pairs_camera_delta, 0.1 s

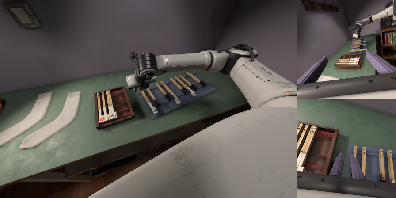R -63 -60 569, -23 19 96, 90 -33 28, 21. L -458 90 236, 71 -46 54, 68 64 -36, 128. Base. Head -27 50. Camera 499, 0 -64 -77

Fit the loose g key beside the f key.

R: position x=+36 y=+1 z=+10 rotation rx=-1.3 ry=-0.2 rz=-0.8 | L: position x=+0 y=+0 z=+0 rotation rx=-0.1 ry=+0.0 rz=+0.0 | base forward=+0 left=+0 turn_left=+0.0 | head pan=+0.1 tilt=+0.0
